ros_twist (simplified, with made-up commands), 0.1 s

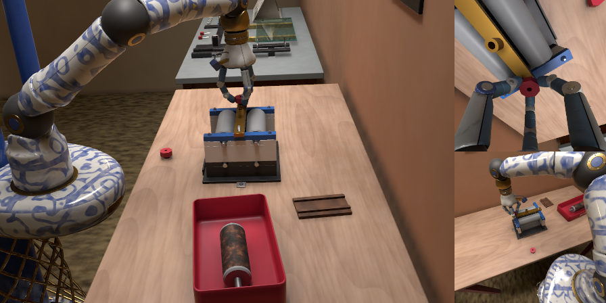R 436 370 151, 3 0 -100, -70 71 -2, 27, tips 0 -23 146, 19 10 145, -18 10 146. Base. Camera 934 -811 627, -38 81 -44, 92 39 -6

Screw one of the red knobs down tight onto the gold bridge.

twist: {linear: {x: 0.000, y: 0.000, z: 0.000}, angular: {x: -0.04, y: 0.01, z: -2.02}}
gripper: {position: 0.013}
thumb: {thumb_x: 0.000, thumb_y: 0.000, thumb_z: 0.000}
index: {index_x: 0.000, index_y: 0.000, index_z: 0.000}
middle: {middle_x: 0.000, middle_y: 0.000, middle_z: 0.000}
cmd_vel: {linear: {x: 0.000, y: 0.000}, angular: {z: 0.00}}
